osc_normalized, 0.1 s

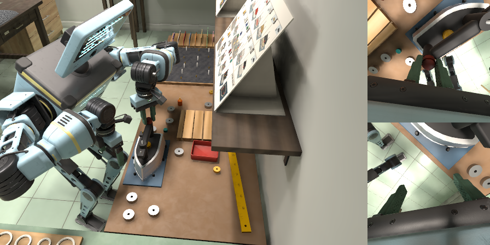R 405 -200 109, -1 0 -100, 95 -30 -1, 97. L 465 -20 162, 0 0 -100, -53 -85 1, 26. Base. Camera 936 -736 862, -31 70 -65, 92 40 -1

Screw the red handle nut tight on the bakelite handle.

[0.000, 0.000, 0.000, 0.000, 0.000, 0.000, -0.77, 0.000, 0.000, 0.000, 0.000, 0.000, 0.000, 0.27, 0.000, 0.000, 0.000]
